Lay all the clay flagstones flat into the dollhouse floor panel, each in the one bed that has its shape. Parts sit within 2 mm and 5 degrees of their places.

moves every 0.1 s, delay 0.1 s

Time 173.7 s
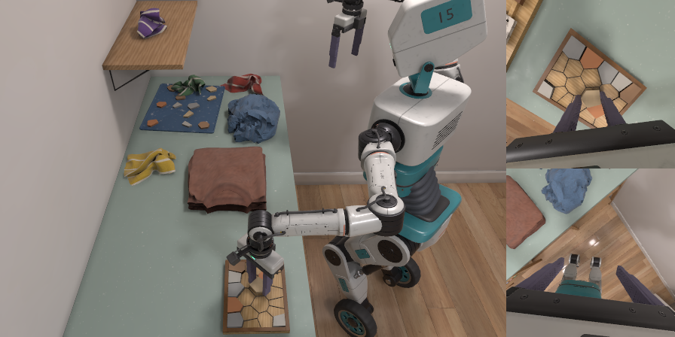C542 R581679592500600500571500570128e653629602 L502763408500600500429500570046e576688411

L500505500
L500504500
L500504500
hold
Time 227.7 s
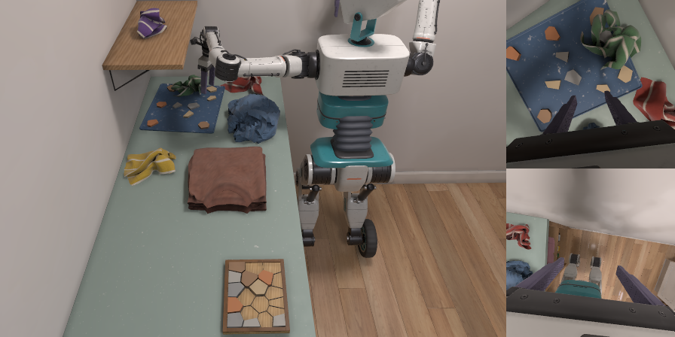C542 R607679698500600500600500503128e668629657 L445748657487599505537500593068e474682582

R500500500
hold
hold
hold
L500500500e499505500
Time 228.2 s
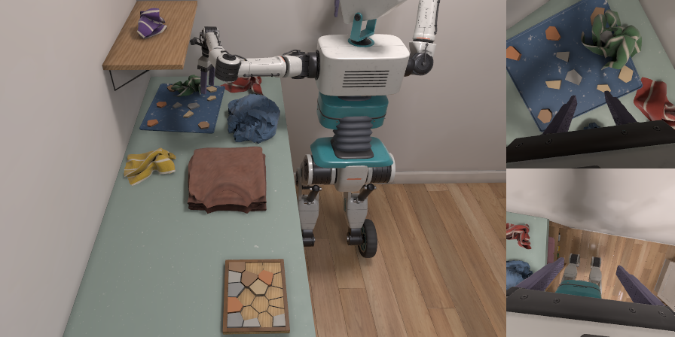C542 R607679698500600500600500503128e668629657 L445748657487599505537500593068e474682581

Le498512499
Le497517500
Le497517501
Le497517502
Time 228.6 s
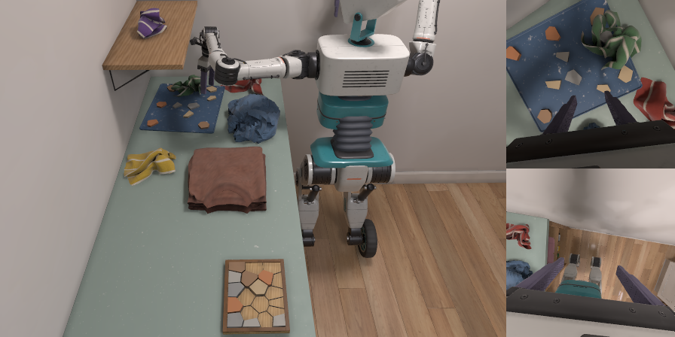C542 R607679698500600500600500503128e668629657 L445748657487599505537500593068e473686581

Le498514501
hold
hold
hold
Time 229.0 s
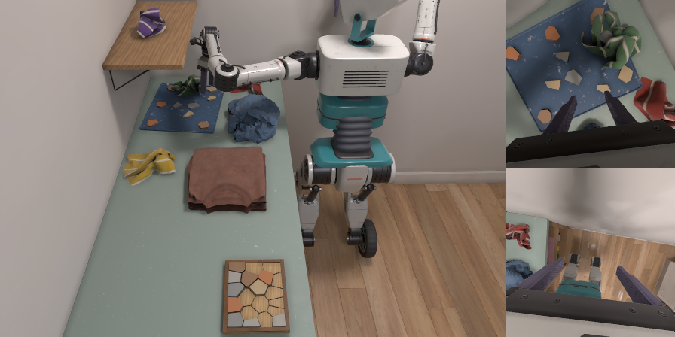C542 R607679698500600500600500503128e668629657 L445748657487599505537500593068e473691582

L502509499
L501518497
L488524497
L471524498e497505505
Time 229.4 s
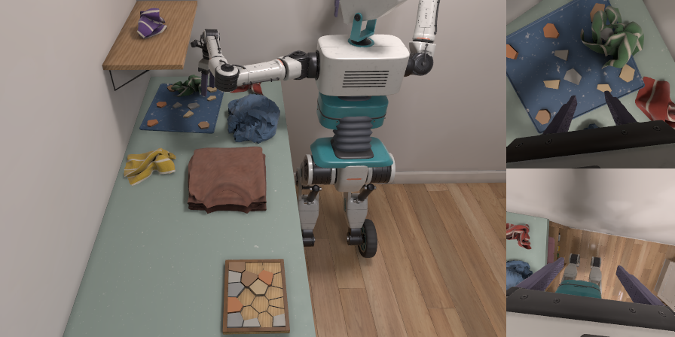C542 R607679698500600500600500503128e668629657 L445752657487599505537500593068e473691581

L456518499
L446510500
L441503499
L440499499
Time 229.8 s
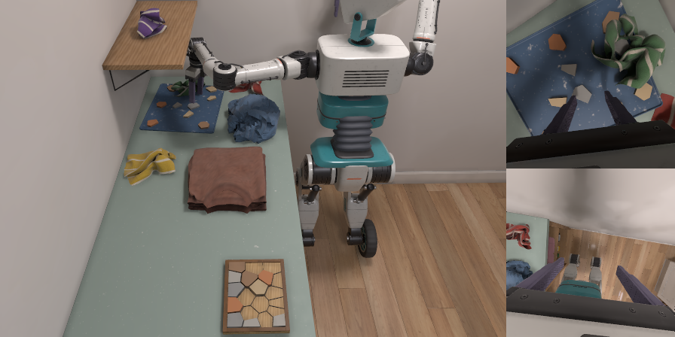C542 R607679698500600500600500503128e668628657 L428760656488599505537500593068e471693586

L443497499500500502500
L446497499
L454498498
L463501499
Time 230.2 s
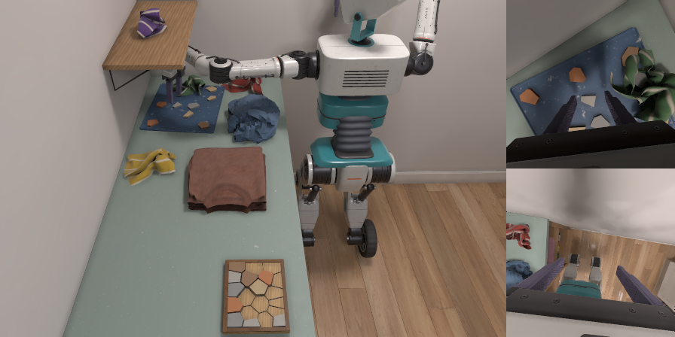C542 R607679698500600500600500503128e668628657 L403759655488599505537500593068e466694601

L475504499
L485507500
L492505500
hold
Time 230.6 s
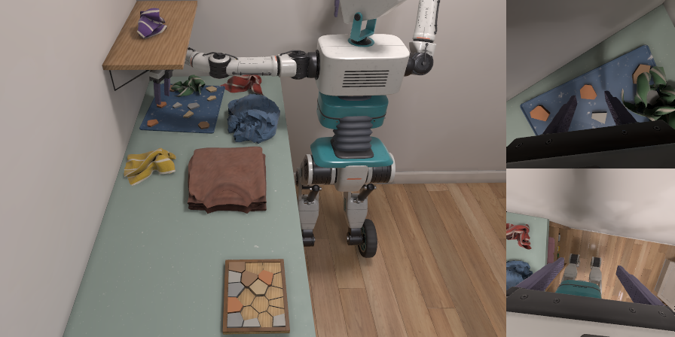C542 R607679698500600500600500503128e668628657 L392761655487599505537500593068e465696613

hold
hold
hold
hold
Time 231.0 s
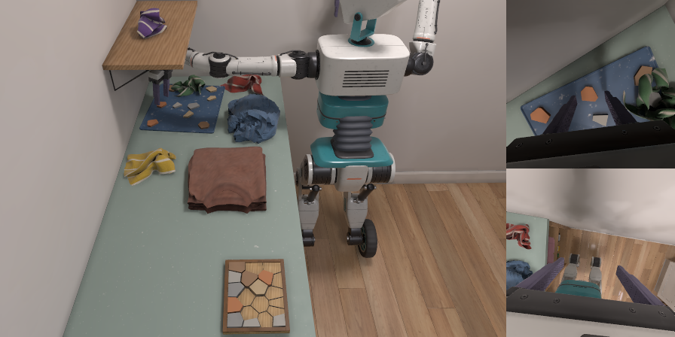C542 R607679698500600500600500503128e668628657 L391762655487599505537500593068e465696613

L500506499500501500500
L499511498
L499512498
L500510499501500500460
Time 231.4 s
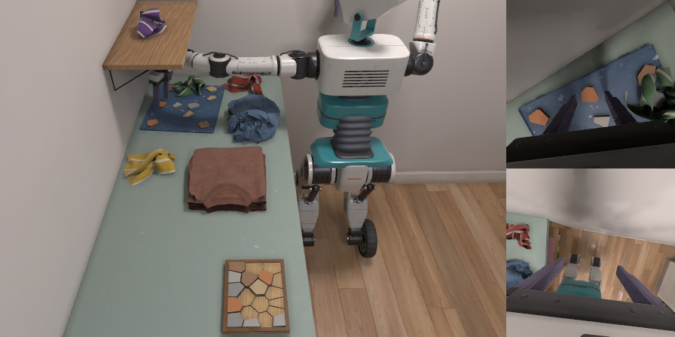C542 R607679698500600500600500503128e668628657 L390765654487599505538500593068e465696613

L500506499501500500460
L500502499500500500460
hold
L500500501500500500460
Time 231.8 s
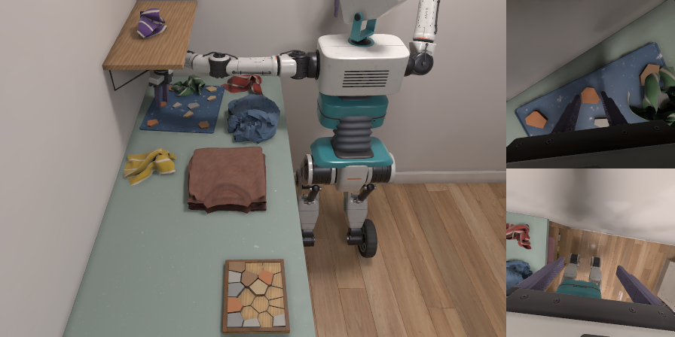C542 R607679698500600500600500503128e668628657 L390767654487599506538500593044e465696613

L500500500500500500490
L500500500500500500490
L500500500500500500490
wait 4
L505492500
L512484501500501500500
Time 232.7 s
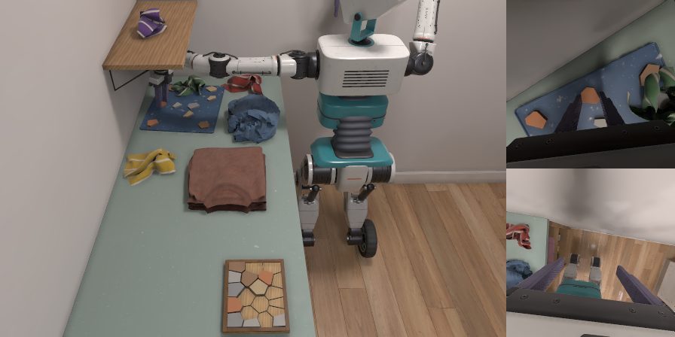C542 R607679698500600500600500503128e668628657 L390767654487599506538500593043e465696613

L525481501500504500500
L539484501500508499500e507497459
L551489500500514499500
L559494500500519499500
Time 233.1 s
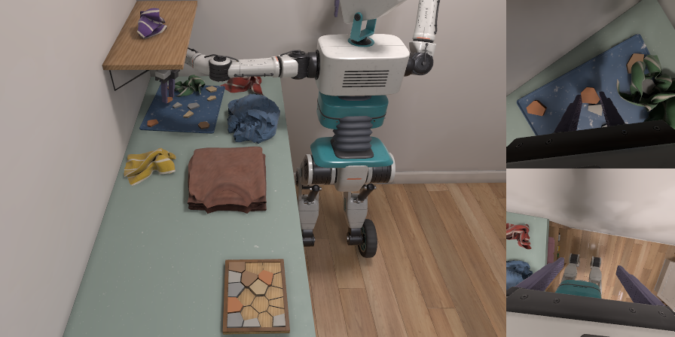C542 R607679698500600500600500503128e668628657 L401760655486599506543500590043e466694600

L562498499500525498500
L562501496500530498500
L557503493500534498500e515501469
L551503491500537498500e515505472
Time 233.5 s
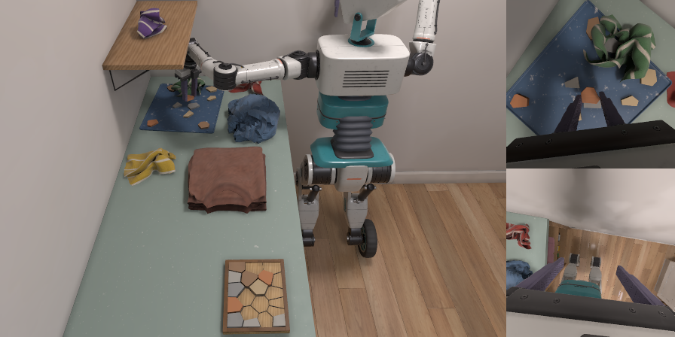C542 R607679698500600500600500503128e668629657 L427758654489599510572501569043e472692582

L542498488500539498500e514503477
L536492485499539499500e514500479
L531481481499538499500e514501480
L527470478500537499500e514500482
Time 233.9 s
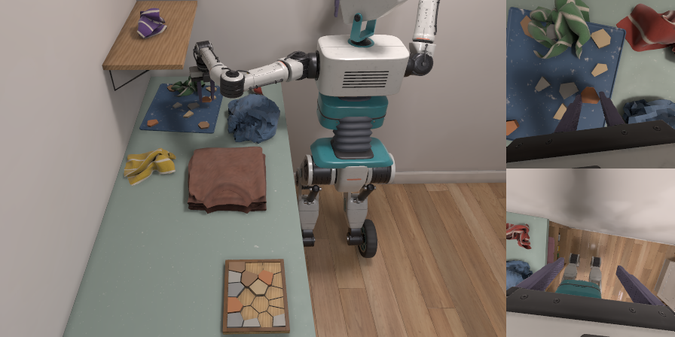C542 R607679698500600500600500503128e668629657 L446757649497599514598501519043e479693571

L524461477500530499500e514499483
L522457479500522499500e510499489
L518460482499513499500
L514466486499507499500
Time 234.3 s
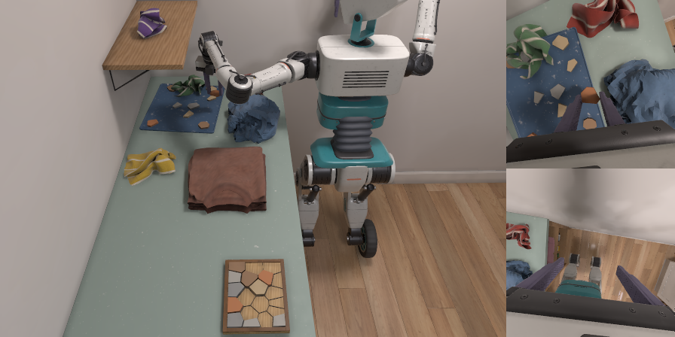C542 R607679698500600500600500503128e668629657 L457741639503599514597501475043e485693563

L510475491500504499500
L507483494
L503492497
hold
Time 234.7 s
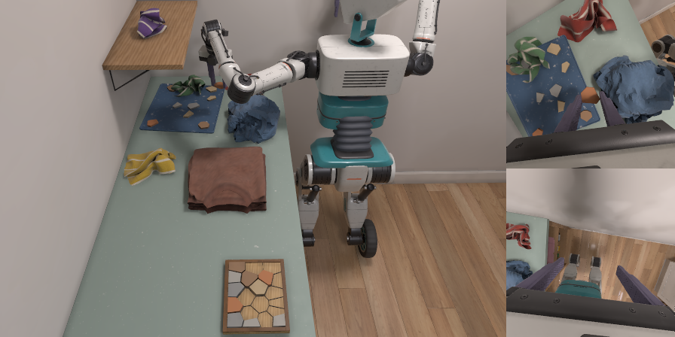C542 R607679698500600500600500503128e668629657 L462730635504599514595500468043e487691562

hold
L500500500 B499500501
B495500505
B487500513
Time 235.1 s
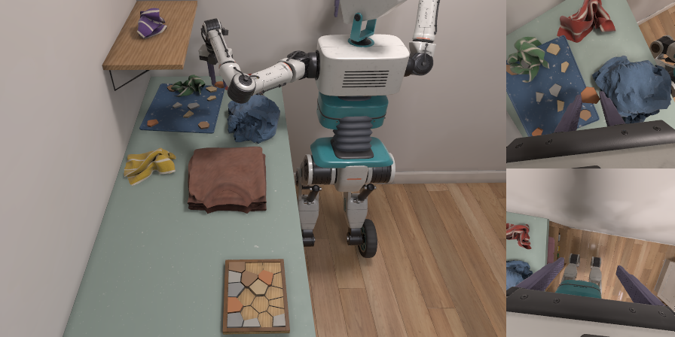C542 R607679698500600500600500503128e668629657 L462729634505599514595500468043e487691561

B477500523
B467499533
R499499498 L500499498 B459498541
L500499498 B452498548
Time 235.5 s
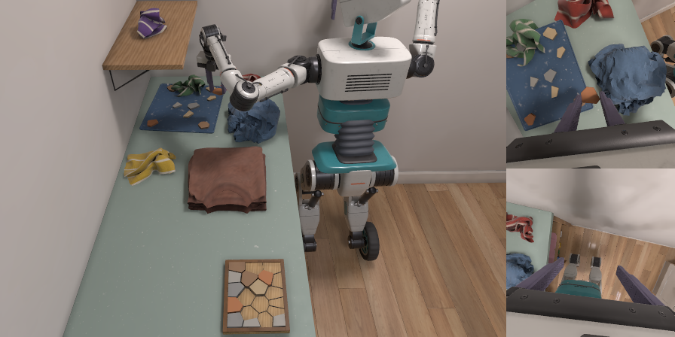C542 R601679689500600500600500510128e665629652 L461729616504599514597500474043e491691545

B445497554
B440497560
R500500499 B436496564
L500500499 B434496567
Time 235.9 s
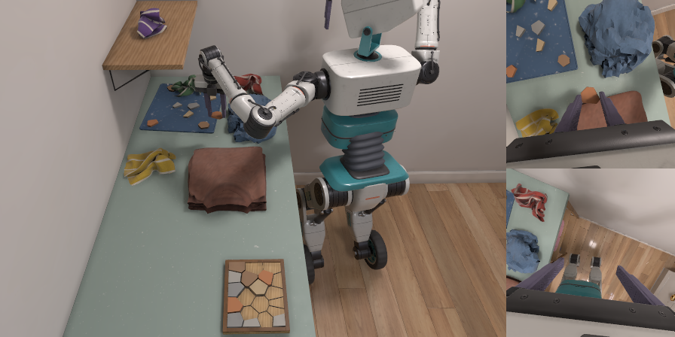C542 R590679664500600500597500526128e659629638 L464729569502599514600500490043e505691504

B432496569
B432496569
B434496567
B437496564
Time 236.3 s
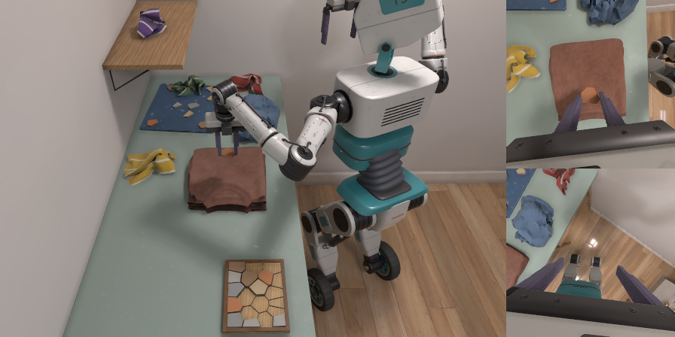C542 R582679631500600500589500545128e655629619 L478729511498599515599500511043e532691456

B441496560
B446497554
B452498548
L500500502 B460498540
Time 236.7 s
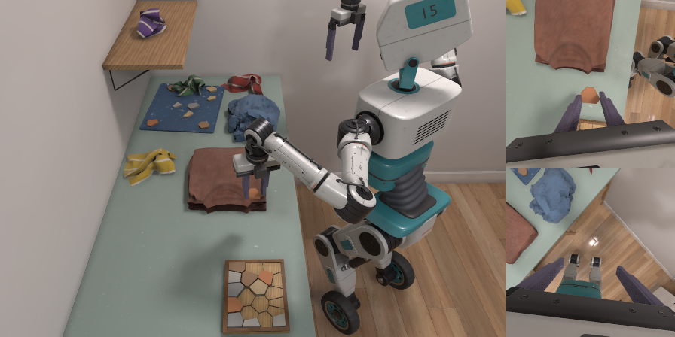C542 R581679601500600500579500561128e655629603 L501729464496599514596500529043e564691420

R500500501 B468499532
B477500523
L499500501 B487500514
R500501502 L498500501499500499500
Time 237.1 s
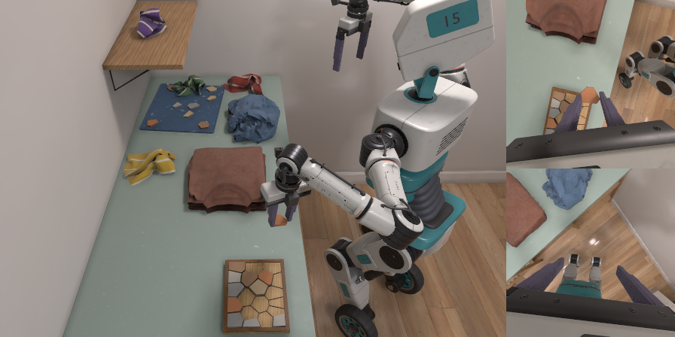C542 R584679584500600500573500569128e656629593 L518729440494599514592500539043e585691402

R500501503
hold
hold
hold
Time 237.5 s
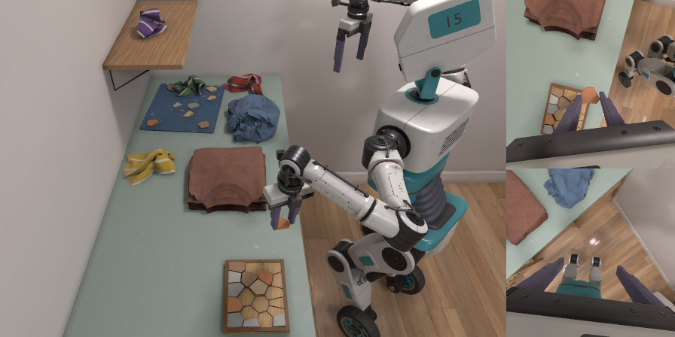C542 R584679583500600500572500569128e656629593 L518729439495599513592500540043e585690401

hold
L496503492
L492507482
L487511472
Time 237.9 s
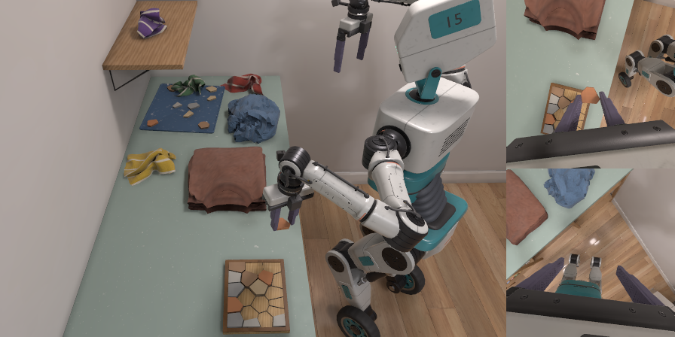C542 R584679583500600500572500569128e656629593 L518730437495599513592500540043e586690401

L483514464
L479516456
L477519451499499501500
L476521450499498501500
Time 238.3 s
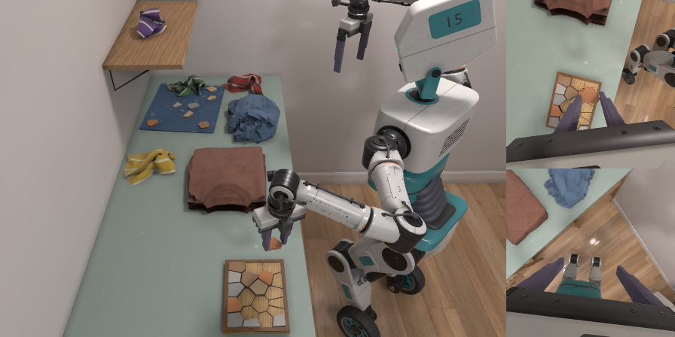C542 R584679583500600500572500569128e656629593 L511735422495599514592499540043e585691401

L477522450
L478524452499499501500
L479527456
L483529465
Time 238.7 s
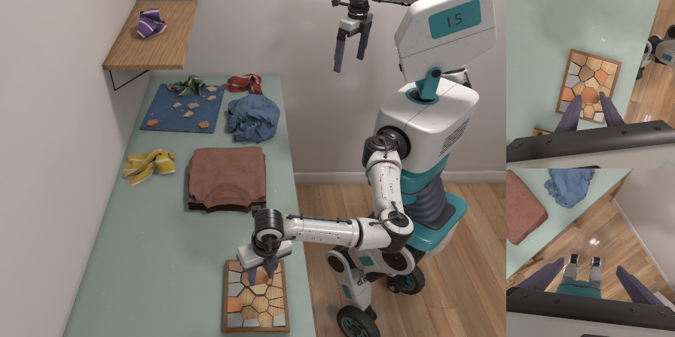C542 R584679583500600500572500569128e657629593 L501745400495599514591499541043e577693402

L488530475
L493526486
L496521494
L499514498
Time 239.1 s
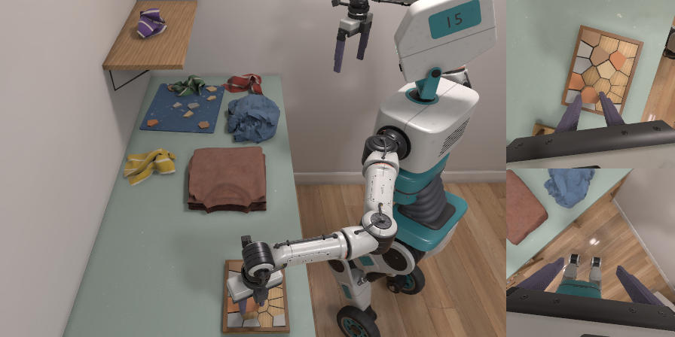C542 R584679583500600500572500569128e657629593 L496758389494599514591499542043e571696403

L499507500
L500503500
L500502500
hold
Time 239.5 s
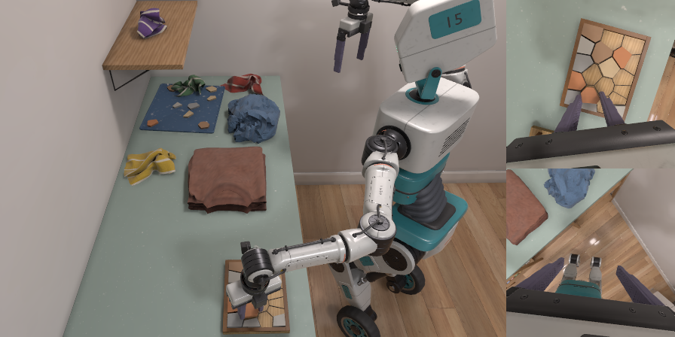C542 R584679583500600500572500569128e656629593 L495762388494599513591500542043e570697403

hold
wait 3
L500501501500499500500
L500502501500498500500
L500503501
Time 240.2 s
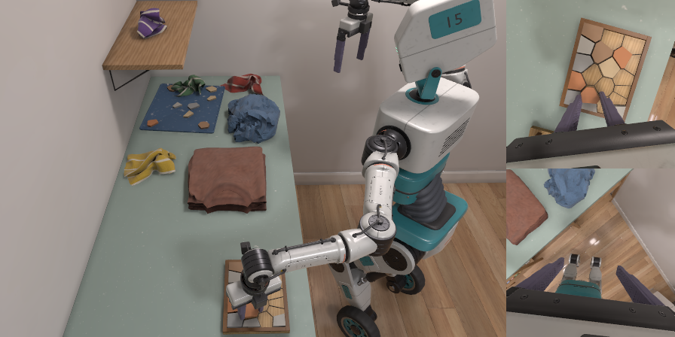C542 R584679583500600500572500569128e656629593 L495762389494599513591500542043e570697403

L500504500
L500503500
hold
hold
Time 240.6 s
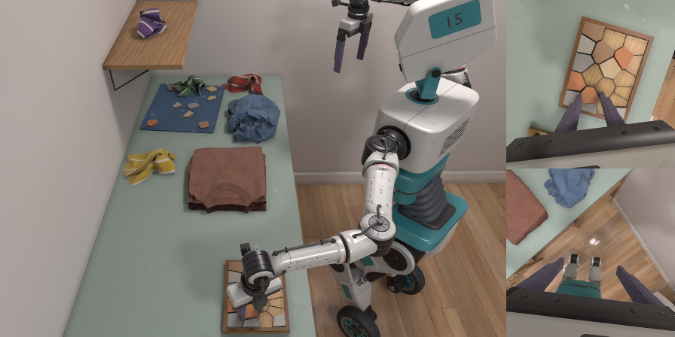C542 R584679583500600500572500569128e656629593 L495764389494599513590500543043e571698403

L500501500
hold
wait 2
L501499500
hold
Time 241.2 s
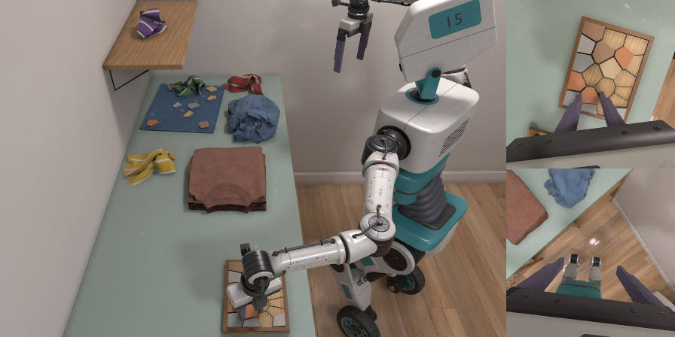C542 R584679583500600500572500569128e656629593 L495764389494599513590500543043e571698403

hold
hold
L500501500
hold
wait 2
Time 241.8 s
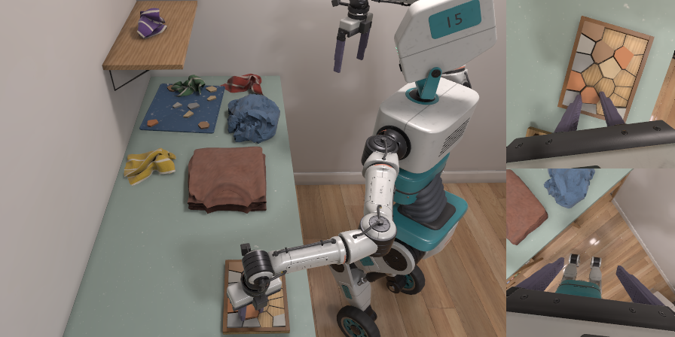C542 R584679583500600500572500569128e656629593 L495764389494599513590500543043e571698403

hold
L500500500500500500510
L500500500500500500505
hold
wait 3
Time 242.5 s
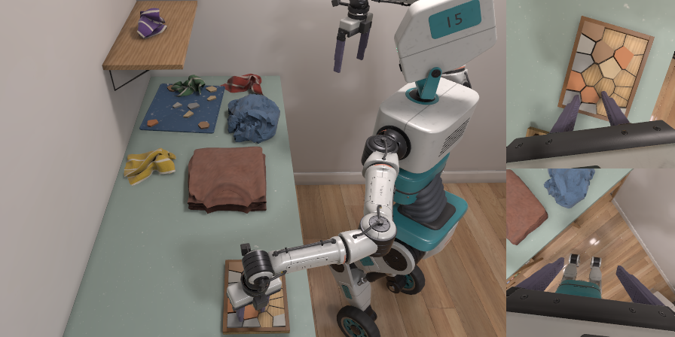C542 R584679583500600500572500569128e656629593 L495764389494599513590500543048e571698403

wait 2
L500499500
L500497500
L498496504500500500470
L494498511
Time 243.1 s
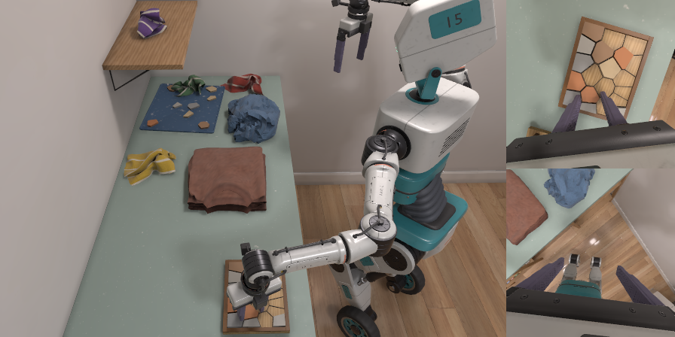C542 R584679583500600500572500569128e656629593 L495763389494599513590500543048e571698403

L493501512
L496503506
L499503501
L500502500
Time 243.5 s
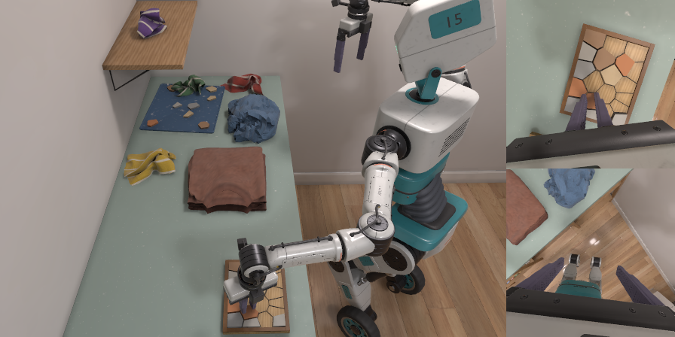C542 R584679583500600500572500569128e656629593 L493764392494599513590500543018e570698404

L500502500
hold
hold
hold
L500491502
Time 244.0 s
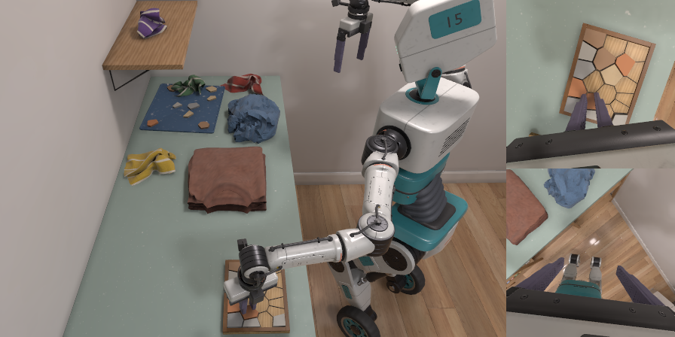C542 R584679583500600500572500569128e656629593 L493764392494599513590500543018e570698404

L499480506500500500540
L498473518499500500540e500496499
L496471531498499499540
L494472542498498499540
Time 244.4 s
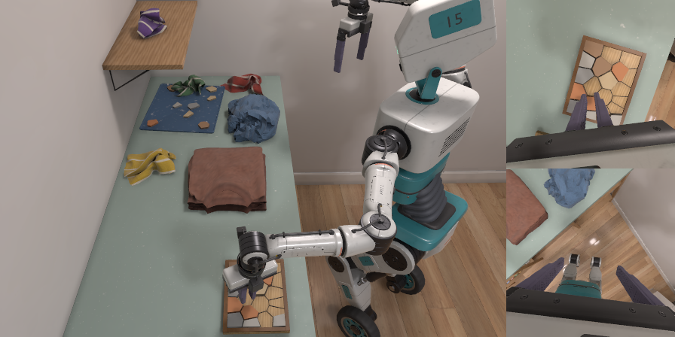C542 R584679583500600500572500569128e656628593 L492755398494599512590501544018e570696404

L493475550498498498540
L493478554498499498540
L493480555498499498524
L493481556498498498500
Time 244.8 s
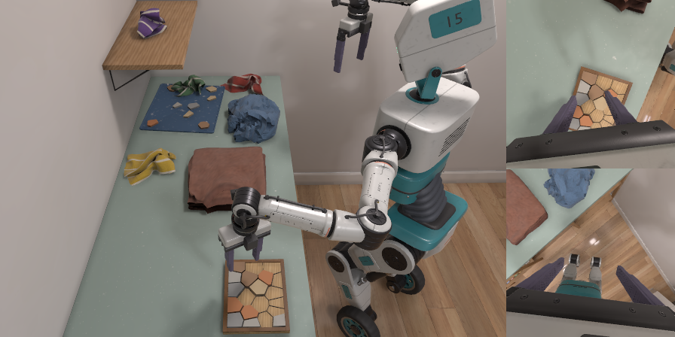C542 R584679583500600500572500569128e656628593 L490744420495600508589501546078e566693405

L492481556497498498500
L492482556497498498500e468493516
L493483556498498498500
L494484554499498498500
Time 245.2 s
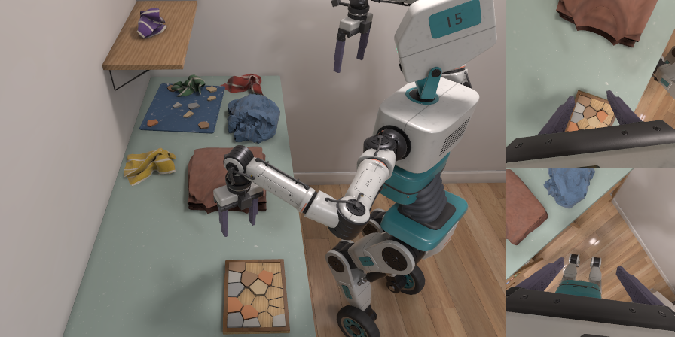C542 R584679583500600500572500569128e656628593 L486736444498600502587501549079e554690410

L493485551499499499500
L494487543
L495489535499500499500
L496493523
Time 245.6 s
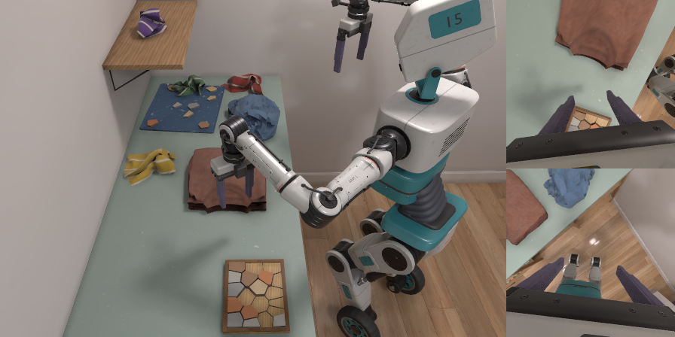C542 R584679583500600500572500569128e656629593 L484730465499600500587500550079e539692420

L498496513
L499497508e496499504
L499498507e497500503
Le499501502
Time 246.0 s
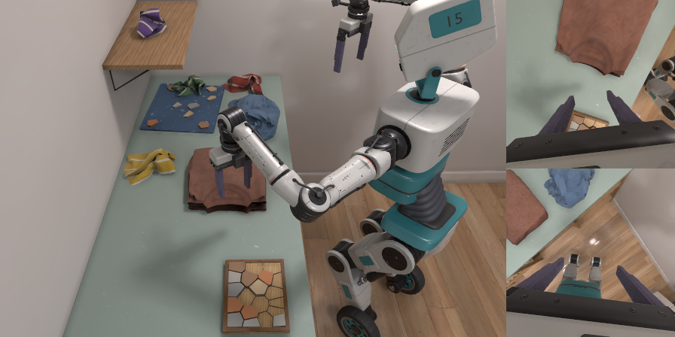C542 R584679583500600500572500569128e657628593 L483728471500600500587500550079e533694426

Le501500499
Le501500500
hold
hold
